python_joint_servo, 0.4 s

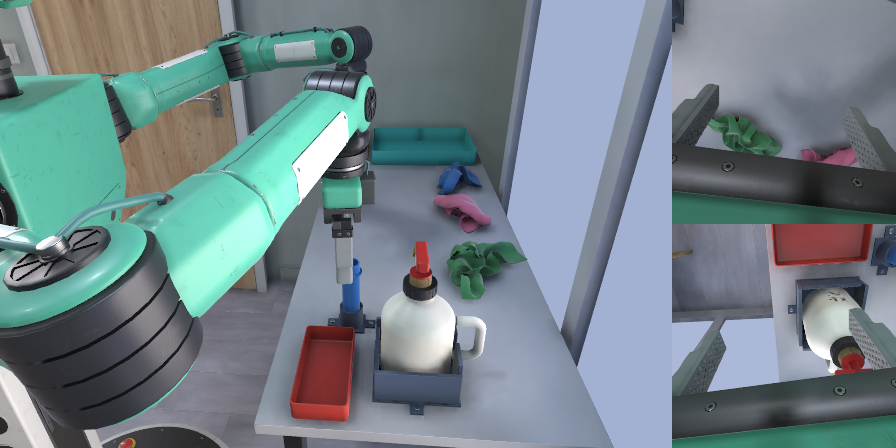R joints 101 37 -88 104 -79 96 -112, 556 -146 336, 0 0 -100, 0 100 0, 110. L joints 103 56 -92 97 98 -98 41, 597 340 334, 0 0 -100, 0 100 0, 110. Torso joints 676. Base. Camera 543 -710 685, 1 88 -48, 100 -3 -3
right.servo_j([1.766, 0.645, -1.534, 1.813, -1.385, 1.681, -1.960])
right.gripper.move(0.110)
left.servo_j([1.793, 0.976, -1.602, 1.685, 1.710, -1.705, 0.715])
left.gripper.move(0.110)
torso.move(0.676)
base.move(0.000, 0.000, 0.000)

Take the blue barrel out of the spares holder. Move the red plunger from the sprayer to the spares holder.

right.servo_j([1.765, 0.640, -1.534, 1.810, -1.385, 1.681, -1.959])
left.servo_j([1.791, 0.978, -1.603, 1.682, 1.709, -1.705, 0.712])
base.move(0.000, 0.001, 0.001)
